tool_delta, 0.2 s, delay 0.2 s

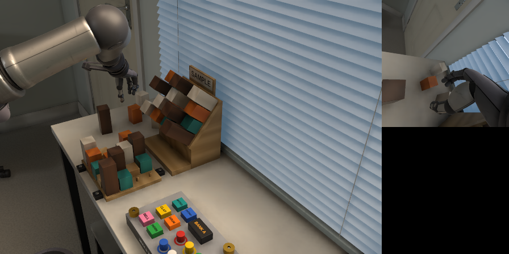R -212 539 1106, -1 100 -1, 38 1 93, 47, tips 13 9 104, 20 69 105, 5 69 106, -8 34 55. Base. Camera 1390, 0 51 86, 100 0 0

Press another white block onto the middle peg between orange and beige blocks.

R511595517499500535501t500500500i500500500m500500500r499500499
